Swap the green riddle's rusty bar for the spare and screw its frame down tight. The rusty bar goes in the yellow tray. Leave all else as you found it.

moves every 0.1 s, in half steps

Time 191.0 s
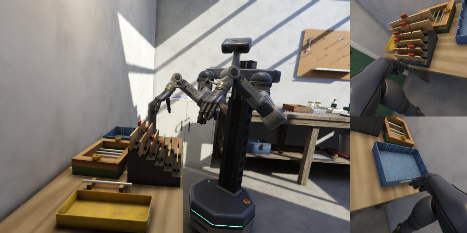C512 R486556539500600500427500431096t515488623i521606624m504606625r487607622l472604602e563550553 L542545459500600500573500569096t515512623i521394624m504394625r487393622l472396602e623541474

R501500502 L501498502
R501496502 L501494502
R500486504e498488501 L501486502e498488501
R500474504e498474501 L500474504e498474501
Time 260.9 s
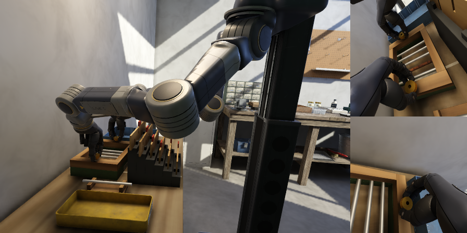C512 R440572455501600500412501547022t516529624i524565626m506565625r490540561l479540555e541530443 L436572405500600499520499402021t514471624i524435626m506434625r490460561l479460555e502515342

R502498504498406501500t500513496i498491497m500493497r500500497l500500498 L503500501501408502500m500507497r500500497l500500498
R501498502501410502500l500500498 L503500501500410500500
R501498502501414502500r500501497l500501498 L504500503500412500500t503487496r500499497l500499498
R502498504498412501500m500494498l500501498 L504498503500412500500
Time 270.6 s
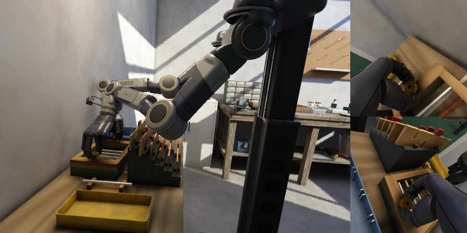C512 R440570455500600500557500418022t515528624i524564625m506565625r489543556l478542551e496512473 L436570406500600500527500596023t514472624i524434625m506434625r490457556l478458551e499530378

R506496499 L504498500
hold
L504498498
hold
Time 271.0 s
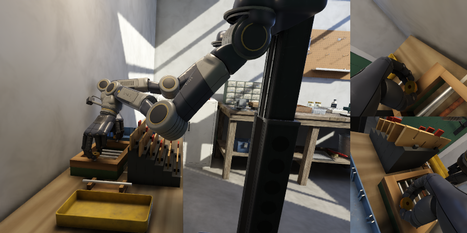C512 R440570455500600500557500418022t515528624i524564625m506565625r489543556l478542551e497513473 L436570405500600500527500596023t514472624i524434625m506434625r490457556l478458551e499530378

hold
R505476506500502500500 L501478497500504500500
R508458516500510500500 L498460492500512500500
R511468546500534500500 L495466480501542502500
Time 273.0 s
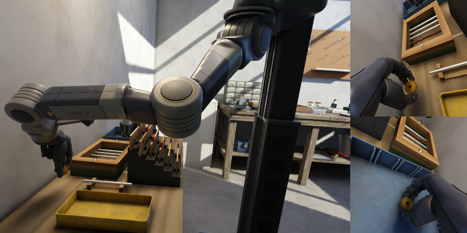C512 R447586494501600500462500407022t515528624i524564625m506565625r489543556l478542551e516534478 L425570375500600500527500404022t515471624i524435625m506435625r490457556l478458551e505514339

L500578491
L504568498
L503546501
L503526501498500501500
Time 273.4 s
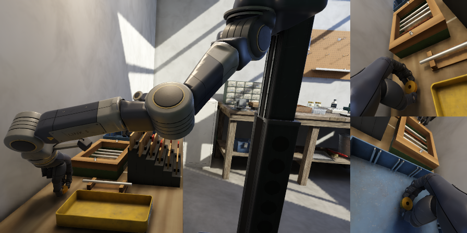C512 R447586494500600500462500407022t515528624i524564625m506565625r489543556l478542551e516534478 L425585374500600500522500403022t514471624i524435625m506435625r490457556l478458551e502517345

L503518501
L503512501
hold
hold
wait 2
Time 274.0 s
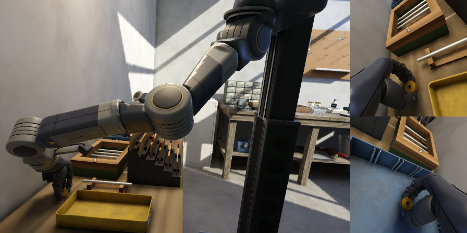C512 R447586494501600500462500407022t515528624i524564625m506565625r489543556l478542551e516534478 L425588374500600500522500403022t514471624i524435625m506435625r490457556l478458551e501518346

hold
R501500502
hold
R501498502
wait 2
Rt501511497i499493498m500494498 Lt501489497i499506498m500505498
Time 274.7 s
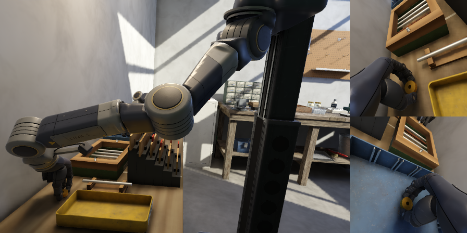C512 R447586494501600500462500407022t515528624i524564625m506565625r489543556l478542551e515534478 L425588374500600500522500403022t514471624i524435625m506435625r490457556l478458551e501518346

Rt500504499i499497499m500498499 Lt500496499i499502499m500502499
Rt500499500i500501500m500501500 Lt500501500i500499500m500499500
Rt500498500i500502500m500502500 Lt500502500i500498500m500498500
Rt500498500i500503500m500503500 Lt500503500i500497500m500497500
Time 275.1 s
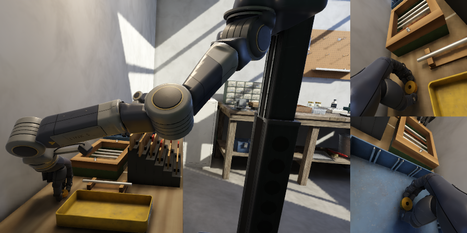C512 R447586494501600500462500407026t515526624i524566626m507567626r489543556l478542551e515534478 L425588374500600500522500403026t514474624i524433625m506433626r490457556l478458551e501518346

Rt500497500i500504500m500504500 Lt500504500i500496500m500496500
Rt500492500i500510500m500508500r500498503l500500502 Lt500508500i500492500m500491500r500502503l500500502
Rt500493500i500508500m500507500r500498506l501498505 Lt501507500m500493500r500502506l501502505
Rr500499505l501497505 Lr500501505l500501503
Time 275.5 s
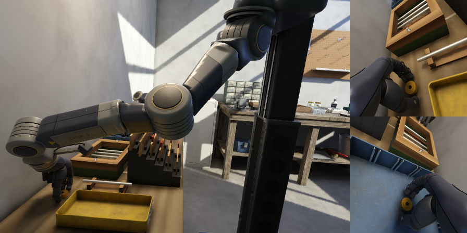C512 R447586494500600500462500407041t515519624i524575626m507575626r490541560l478541554e515534478 L425588374500600500522500403041t515481624i524425625m506425626r490459560l479459554e501518346

Rl501498504 Lr500500503l501502505
Rr500500502l500500503 Li499499500r500500502
Rl500500502 Lr500500502
R503496501r500500502 L503496501r500500502l500500502
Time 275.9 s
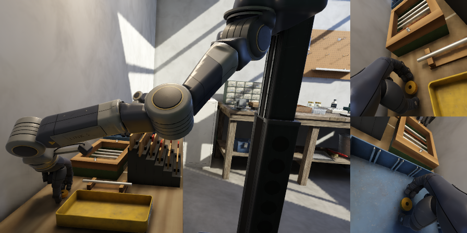C512 R447586494501600500462500407043t515518624i524576626m507576626r490541563l478539558e515534478 L425588374500600500522500403043t515482624i523424625m506424626r490459563l479461558e501518346

R503476501r500500502l501500501 L503478501r500500502e498488490
R502450499r500500502l501500501 L503454501r500500502
R500424496r500500502 L504426503r500500502
R500408487498498501500 L505410506
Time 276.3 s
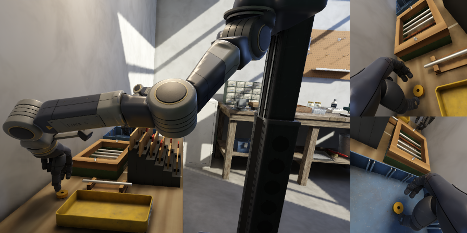C512 R447576494500600500462500407043t515518624i524576626m507576626r490541565l479539559e514532476 L425578374500600500522500403043t515482624i523424625m506424626r490459565l479461559e503515342

R495424456495490503500 L514416529500508500500
R490454423490480502500e485480472 L523434558500516500500e492482493
R486478405486476502500e487480468 L529462579500522500500e486490504
R485494399486476502500e493484470 L533486593500526500500e484502517
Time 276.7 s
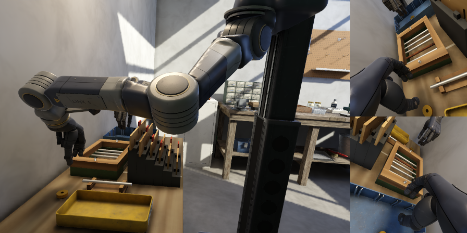C512 R444564475499600492476492403043t515518624i524576626m507576626r490541566l479539559e511528471 L430564387499600500509500400043t515482624i523424625m506424626r490459566l479461559e503512339

R485500399486478502500 L534498597500528500500
R486500405486478504500 L534500590502526499500
R491508429488484503500 L527508567502518499500
R496516458494490501500 L518516538500510500500
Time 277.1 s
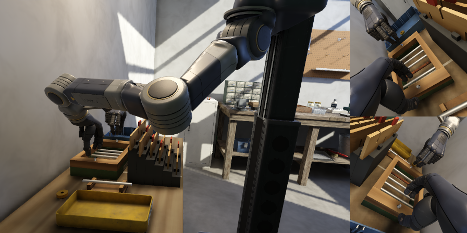C512 R441566457499599483491483402043t515518624i524576626m507576626r490541566l479539559e511526466 L436566404500600500493500400043t515482624i523424625m506424626r490459566l479461559e500514345

R498512481496496502500 L509512518
L503504507500502500500
hold
hold
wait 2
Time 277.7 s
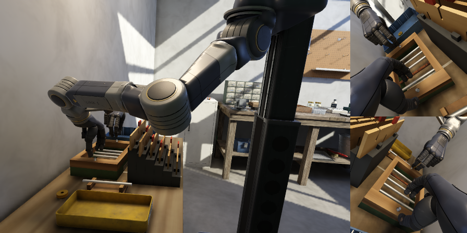C512 R440567455499598482492482402043t515518624i524576626m507576626r490541566l479539559e510526466 L436567405500600500491500400043t515482624i523424625m506424626r490459566l479461559e499515346

R503518501 L502518499
R503538501 L502538499
R501542502 L501542502e498508510
R501536502 L502536504e495504509
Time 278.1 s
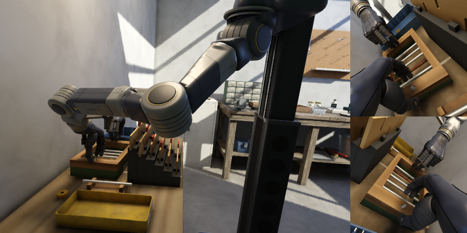C512 R440573455499598482492482402043t515518624i524576626m507576626r490541566l479539559e511527468 L436573405500600500491500400043t515482624i523424625m506424626r490459566l479461559e499517347

R504528503 L503526501
R504520503 L504518500
R503510501 L503510501
hold
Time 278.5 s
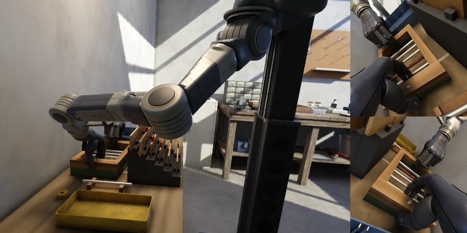C512 R440578455499598482492482402043t515518624i524576626m507576626r490541566l479539559e511528469 L436578405500600500491500400043t515482624i523424625m506424626r490459566l479461559e500518348

hold
hold
Rt500508500i499491500m500491500 Lt500492500i500508500m500509500
Rt500512500i499487500m500488500 Lt500488500i500511500m500512500
Rt500511500i500487500m500487500 Lt500488500i500512500m500513500
